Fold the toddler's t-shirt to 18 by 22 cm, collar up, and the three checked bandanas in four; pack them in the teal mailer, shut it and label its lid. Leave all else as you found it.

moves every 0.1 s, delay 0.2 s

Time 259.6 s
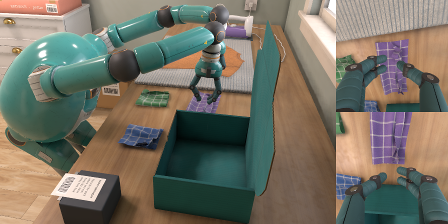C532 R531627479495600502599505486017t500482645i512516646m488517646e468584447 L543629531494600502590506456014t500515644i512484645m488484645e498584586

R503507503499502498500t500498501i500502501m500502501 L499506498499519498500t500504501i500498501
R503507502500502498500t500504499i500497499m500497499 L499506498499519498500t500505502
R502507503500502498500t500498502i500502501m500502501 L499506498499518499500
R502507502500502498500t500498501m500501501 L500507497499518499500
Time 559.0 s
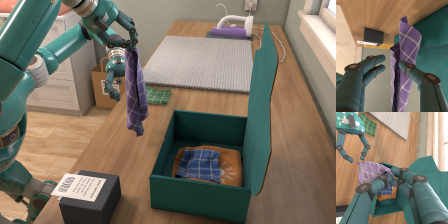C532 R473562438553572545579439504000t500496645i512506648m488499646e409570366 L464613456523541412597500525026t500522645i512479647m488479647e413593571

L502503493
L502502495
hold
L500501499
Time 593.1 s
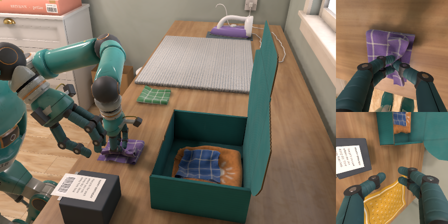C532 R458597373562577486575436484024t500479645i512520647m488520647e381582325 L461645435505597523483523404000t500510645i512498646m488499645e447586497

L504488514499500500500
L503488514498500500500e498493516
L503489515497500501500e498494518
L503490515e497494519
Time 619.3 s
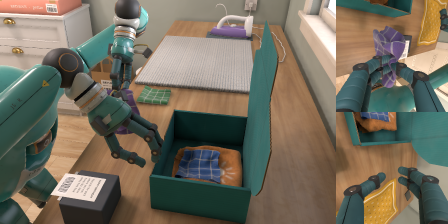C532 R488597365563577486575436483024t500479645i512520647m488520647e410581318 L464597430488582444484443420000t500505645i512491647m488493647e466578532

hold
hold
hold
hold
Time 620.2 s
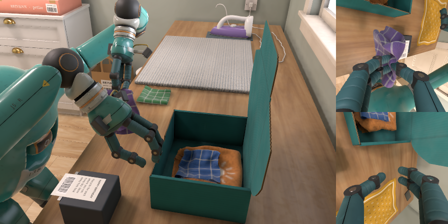C532 R488597365563577486575436483024t500479645i512520647m488520647e410581318 L464597430488582444484443420000t500505645i512491647m488493647e466578532

L515492489
L518492488
L519492487
L521494486
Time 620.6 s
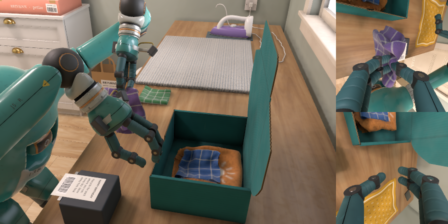C532 R488597365563577486575436483024t500479645i512520647m488520647e410581318 L470594426488582444484443420000t500505645i512491647m488493647e469577526

L521497487
L522499487
L522499488
L522499488
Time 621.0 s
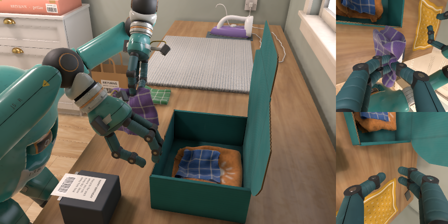C532 R488597365563577486575436483024t500479645i512520647m488520647e410581318 L479591420488582444483443420000t500505645i512491647m488493647e472577518

L523499488e503498484
L523500488
L523499488
L523500489499499500500
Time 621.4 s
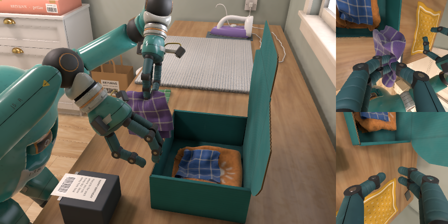C532 R488597365563577486575436483024t500479645i512520647m488520647e410581318 L489591415488582444484443420000t500505645i512491647m488493647e473576510

L523500489
L524502489
L526504489
L527506490499500500500
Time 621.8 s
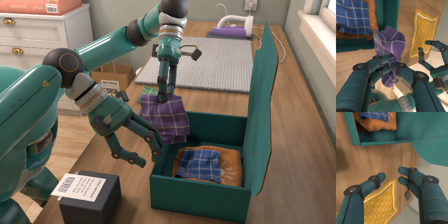C532 R488597365563577486575436483024t500479645i512520647m488520647e410581318 L499591410488582444484442420000t500505645i512491647m488493647e475577502

L526508490
L524509491499500500500
L521510492
L516512494499500500500
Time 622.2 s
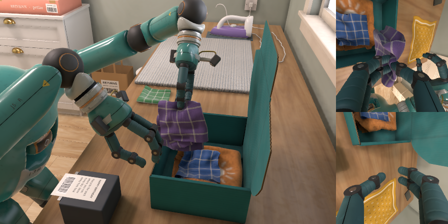C532 R488597365563577486575436483024t500479645i512520647m488520647e410581318 L510594406488581443484442420000t500505645i512491647m488493647e476579491

L511514496
L509518497498499500500
L507521498
L506524499498500500500
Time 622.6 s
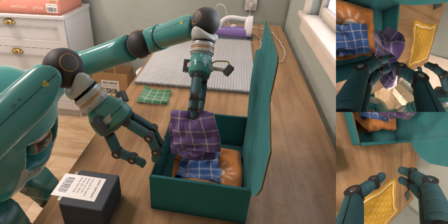C532 R488597365563577486575436483024t500479645i512520647m488520647e410581318 L516600403488581442484441421000t500505645i512491647m488493647e477583488

L504523499
L502520499499500500500
L501514499
L500507500
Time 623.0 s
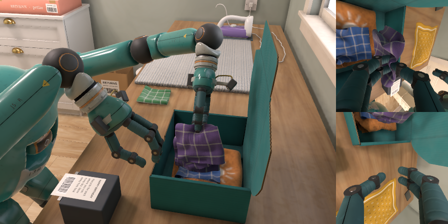C532 R488597365563577486575436483024t500479645i512520647m488520647e410581318 L518610403488579440484439422000t500505645i512491647m488493647e479589491

hold
hold
hold
hold
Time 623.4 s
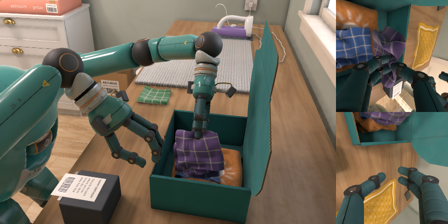C532 R488597365563577486575436483024t500479645i512520647m488520647e410581318 L519613403488579440484439423000t500505645i512491647m488493647e479590492

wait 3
L500501501
L501504502
L501507504
L501509505
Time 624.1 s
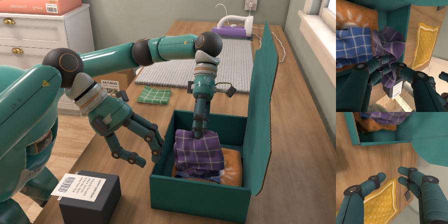C532 R488597365563577486575436483024t500479645i512520647m488520647e410581318 L519613403488579440484439423000t500505645i512491647m488493647e479590492

L501509506
L502510508
L502509509
L502509509501500500500
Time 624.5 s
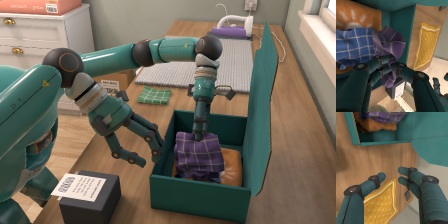C532 R488597365563577486575436483024t500479645i512520647m488520647e410581318 L519617405488579440484439423000t500505645i512491647m488493647e480593496

Re500501500 L502509509e500500509
L502509509501500500500
L502508509
L502509508501500500500
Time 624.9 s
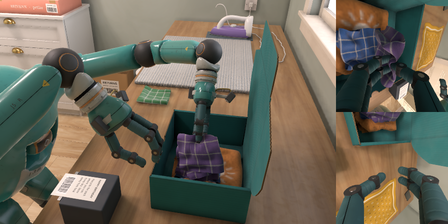C532 R488598365563577486575436483024t500479645i512520647m488520647e410582318 L520621409488580441484440422000t500505645i512491647m488493647e480594500

L502509508502500499500
L501509508
L502509509501500500500
L502509509501500500500
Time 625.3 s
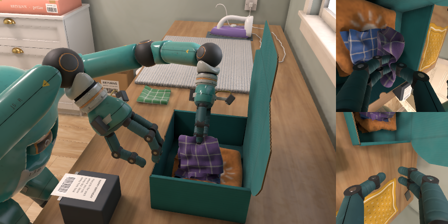C532 R488597365563577486575436483024t500479645i512520647m488520647e410581318 L521625413488581442484441421000t500505645i512491647m488493647e480595503

L502509508502500500500
L502509508
L502509509502500500500
L502509509502500499500
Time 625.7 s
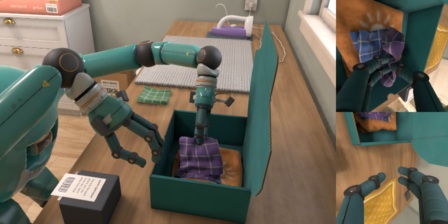C532 R488597365563577486575436483024t500479645i512520647m488520647e410582318 L522629417488582444484443420000t500505645i512491647m488493647e481597505

L502510509502500499500
L501510508502500500500
L502510508502500500500
L502509508502500500500
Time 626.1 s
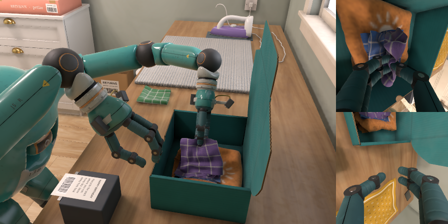C532 R488597365563577486575436483024t500479645i512520647m488520647e410582318 L523633421489584446483445418000t500505645i512491647m488493647e480598508

L502509508503500499500
L502509508504500499500
L501509508504500499500
L501509508503500499500
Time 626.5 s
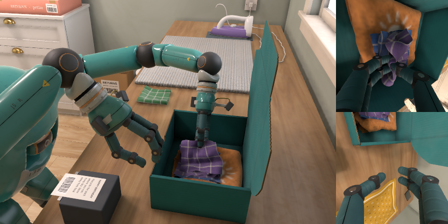C532 R488597365563577486575436483024t500479645i512520647m488520647e410582318 L523637424490586450483449416000t500505645i512491647m488493647e480599509

L502509508503500499500
L502508507504500500500
L501506505504500500500
L501504503
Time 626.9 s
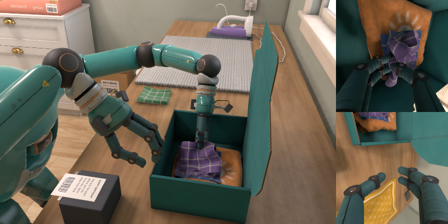C532 R488597365563577486575436483024t500479645i512520647m488520647e410582318 L524641428491588454482453414000t500505645i512491647m488493647e480599510

L500502502501500499500
hold
hold
hold
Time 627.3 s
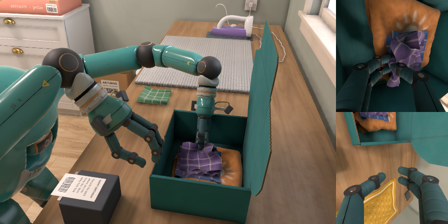C532 R488597365563577486575436483024t500479645i512520647m488520647e410582318 L524642429491590457482456412000t500505645i512491647m488493647e480599511

hold
Lt500471480i500524487m500524486
Lt500481487i500517491m500516491
Lt500499496i500503497m500502497
Lt500510500i500494500m500493500
Lt500512501i500493501m500491501
Lt500512502i500492501m500490501
Lt500505501i500497501m500495501
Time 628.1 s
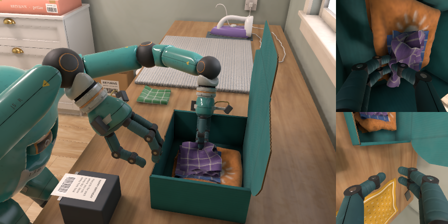C532 R488597365563577486575436483024t500479645i512520647m488520647e410582318 L524642429492590457482456412003t500510644i512489646m488490646e480599511

Lt500501500i500499500m500499500
Lt500499500
hold
Lt500499500
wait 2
L500499500502500500500
L501499501504500500500
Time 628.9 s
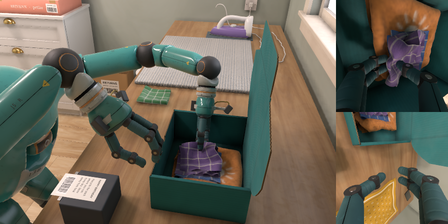C532 R488597365563577486575436483024t500479645i512520647m488520647e410582318 L524642429492590457482456412015t500517645i512484647m488484647e480599511

L501498501505500499500
L500498502507500499500
L500497503508500499500
L501497503508500498500
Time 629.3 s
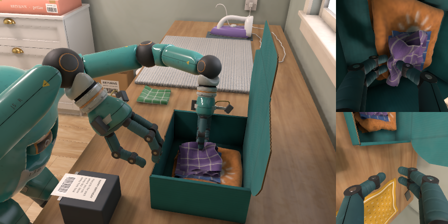C532 R488597365563577486575436483024t500479645i512520647m488520647e410582318 L525642430492593464481463409015t500517645i512484647m488484647e480597508

L501496503508500498500
L500497503509500498500
L501497503509500498500
L501497504509500498500
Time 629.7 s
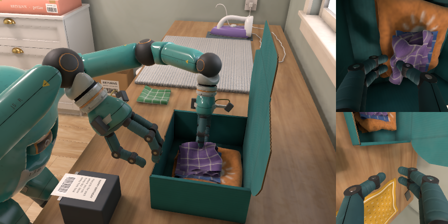C532 R488597365563577486575436483024t500479645i512520647m488520647e410581318 L525640432495597476481475405015t500517645i512484647m488484647e480594503

L501497505509500499500
L500497505509500499500
L501497505508500498500
L501496505508500498500
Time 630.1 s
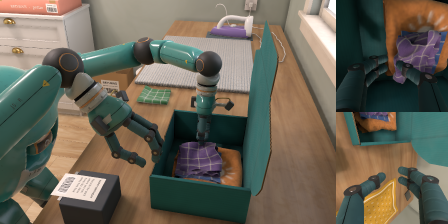C532 R488597365563577486575436483024t500479645i512520647m488520647e410582318 L525639434497599489480489403015t500517645i512484647m488484647e480591498

L501496504508500499500
L500495502506500499500
L500493502504500499500
L500492502
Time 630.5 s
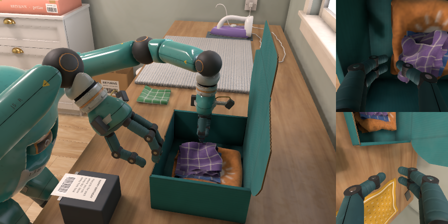C532 R488597365563577486575436483024t500479645i512520647m488520647e410581318 L526637436500600500480499402015t500517645i512484647m488484647e479589494

L500490501501500499500
L499489501502500500500
L499489501
L499491500
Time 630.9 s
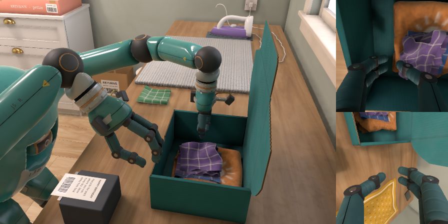C532 R488597365563577486575436483024t500479645i512520647m488520647e410581318 L526633437500600503480503402015t500517645i512484647m488484647e478587492

L499490500
L499490500500499500500
L499490500
L498491500499499500500
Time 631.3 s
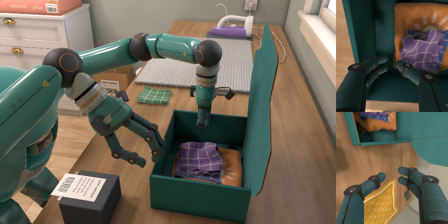C532 R488597365563577486575436483024t500479645i512520647m488520647e410582318 L525628437500600503481503402015t500517645i512484647m488484647e478585491

L498491500
L499490501499499500500
L499490500
L498490500499499500500
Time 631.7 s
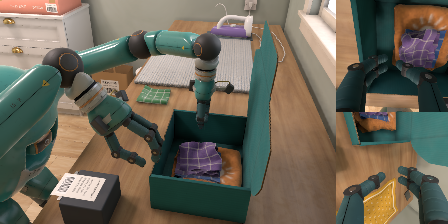C532 R488597365563577486575436483024t500479645i512520647m488520647e410582318 L525624437500600502482502402015t500517645i512484647m488484647e477583491

L498491500
L499491501500499500500
L499491501500499500500
L498490500499499500500
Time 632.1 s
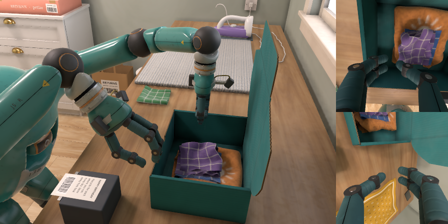C532 R488597365563577486575436483024t500479645i512520647m488520647e410582318 L524620437500600501484501401015t500517645i512484647m488484647e476581491

L498491500
L498492501500499500500
L499494500
L500496500
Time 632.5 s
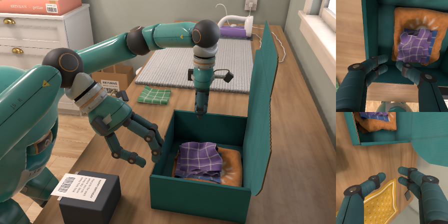C532 R488597365563577486575436483024t500479645i512520647m488520647e410582318 L523616437500600500485500401015t500517645i512484647m488484647e475579491

L500498500
hold
hold
hold
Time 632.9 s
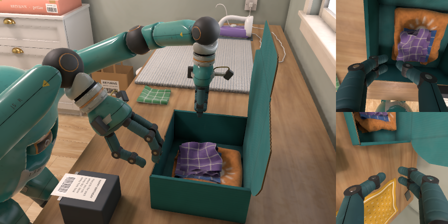C532 R488597365563577486575436483024t500479645i512520647m488520647e410582318 L523615437500600500485500401015t500517645i512484647m488484647e475579490

L500501498499500500500
L500501495498500500500
L500502492496500500500
L500503490495501499500
L500504489495501499500e500500503
L500505488495501499500
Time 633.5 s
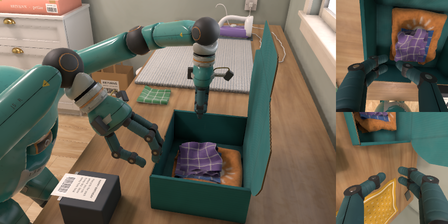C532 R488597365563577486575436483024t500479645i512520647m488520647e410582318 L523616435500600496485496401015t500517645i512484647m488484647e476580491

L500505487494501499500
L501506487494501499500
L502506488494501499500
L501506488494501499500
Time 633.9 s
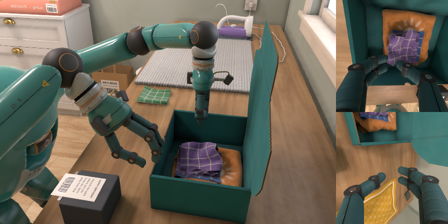C532 R488597365563577486575436483024t500479645i512520647m488520647e410581318 L523618429502599488483489402015t500517645i512484647m488484647e476581491

L501506489495501499500
L502507490495501499500
L502508489494501499500
L502508489494501499500
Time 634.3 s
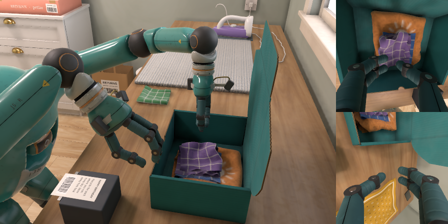C532 R488597365563577486575436483024t500479645i512520647m488520647e410581318 L524621424503598480481481404015t500517645i512484647m488484647e477583492

L502508488494501499500
L502509488494501499500
L502510490494501499500
L503510492495501499500
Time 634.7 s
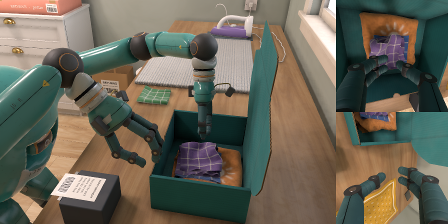C532 R488597365563577486575436483024t500479645i512520647m488520647e410581318 L525624418504596472479473406015t500517645i512484647m488484647e478586493

L504509496496501499500
L505511499497501500500
L506511503498500500500
L507510506
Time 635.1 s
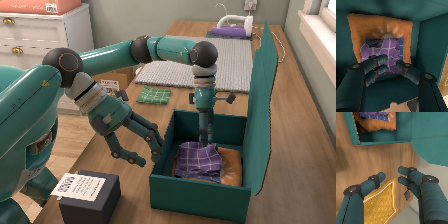C532 R488597365563577486575436483024t500479645i512520647m488520647e410581318 L526628416505594465477467408015t500517645i512484647m488484647e479590495

L507510508
L507510508
L507510508
L507510508
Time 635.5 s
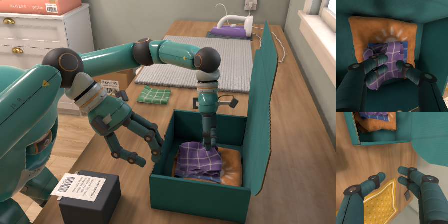C532 R488597365563577486575436483024t500479645i512520647m488520647e410581318 L529633418505593464478466409015t500517645i512484647m488484647e480593497

L507510507
L507510507
L507509507
L506508506
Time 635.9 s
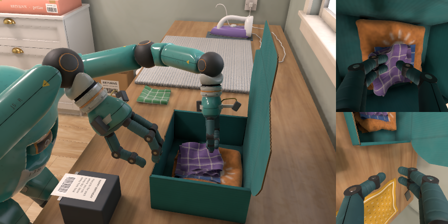C532 R488597365563577486575436483024t500479645i512520647m488520647e410581318 L532637421504593464477466409015t500517645i512484647m488484647e481595498

L504506505
L503504503
L502502502
hold
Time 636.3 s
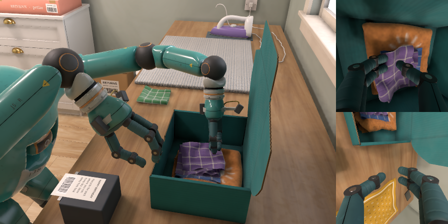C532 R488597365563577486575436483024t500479645i512520647m488520647e410581318 L534640424505593464478466409015t500517645i512484647m488484647e481597499

hold
hold
L500497500
L500494500
L500490499
